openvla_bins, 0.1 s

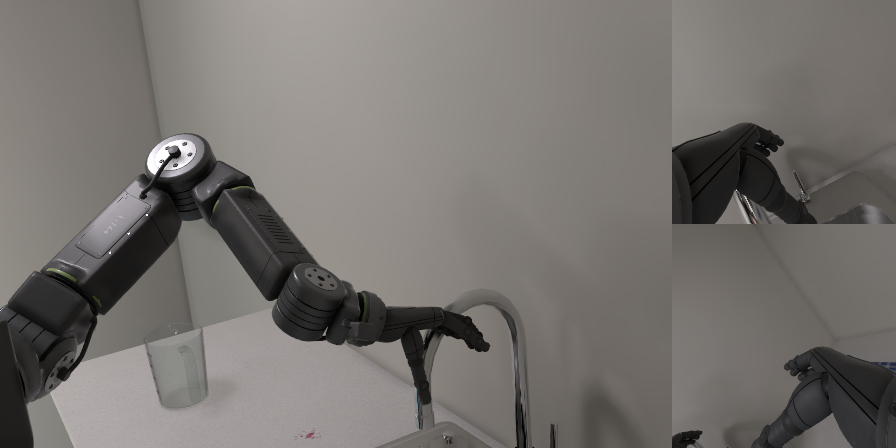R -48 221 591, 51 -14 85, 86 -2 -52, 81, tips 13 -10 103, 18 89 104, 3 90 105, -11 90 102, -24 88 86. L 142 177 969, 56 82 14, -74 57 -37, 81, tips 13 10 103, 18 -89 104, 4 -90 105, -10 -90 102, -24 -88 86. Camera 733, -11 -96 -25

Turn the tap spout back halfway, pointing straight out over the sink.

128 128 128 128 128 128 255 128 128 128 128 128 128 128 128 128 128 128 128 128 128 128 127 128 131 127 124 127 255 128 128 128 128 128 128 128 128 128 128 128 128 128 128 128
